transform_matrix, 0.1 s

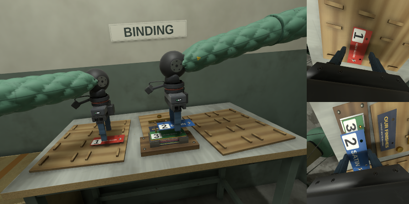R 624 -87 90, 0 0 -100, 97 -25 0, 55. L 757 152 53, 0 0 -100, 96 -29 0, 69. Camera 201 148 331, 89 -33 -30, -37 -93 -7
right matrix: 0.245 0.969 0.000 0.624 0.969 -0.245 -0.003 -0.087 -0.003 0.000 -1.000 0.090; gripper: 0.055
left matrix: 0.287 0.958 -0.001 0.757 0.958 -0.287 0.001 0.152 0.001 -0.001 -1.000 0.053; gripper: 0.069

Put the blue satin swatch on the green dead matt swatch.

right matrix: 0.255 0.967 0.005 0.633 0.967 -0.255 0.002 -0.065 0.003 0.004 -1.000 0.087; gripper: 0.052
left matrix: 0.287 0.958 0.001 0.757 0.958 -0.287 0.002 0.152 0.002 0.000 -1.000 0.054
